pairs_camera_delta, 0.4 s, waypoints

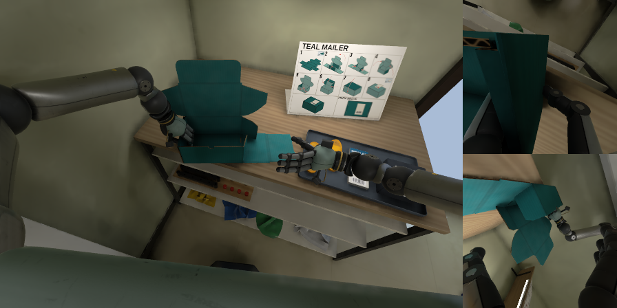R 180 -16 645, -89 -24 38, -45 43 -78, 126, tips 0 -96 130, 23 95 133, 0 95 133, -23 96 133. L -188 -45 793, 22 50 84, -98 11 19, 4, tips 0 12 143, 23 -11 145, 0 -10 145, -23 -10 145. Base. Head 6 54. Camera 1481, 0 -58 -82

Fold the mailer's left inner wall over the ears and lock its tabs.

R: position x=+0 y=+0 z=+0 thumb thumb_x=+0 thumb_y=-1 thumb_z=+0 index index_x=+0 index_y=-1 index_z=+0 middle middle_x=+0 middle_y=+1 middle_z=+0 ring ring_x=+0 ring_y=-1 ring_z=+0 | L: position x=-4 y=+1 z=-2 rotation rx=+0.0 ry=-1.0 rz=-1.6 grip=-4 thumb thumb_x=+0 thumb_y=-14 thumb_z=-7 index index_x=+0 index_y=+10 index_z=-5 middle middle_x=+0 middle_y=+12 middle_z=-6 ring ring_x=+0 ring_y=+12 ring_z=-6 | base forward=-6 left=+18 turn_left=-2.0 | head pan=-0.2 tilt=-0.1
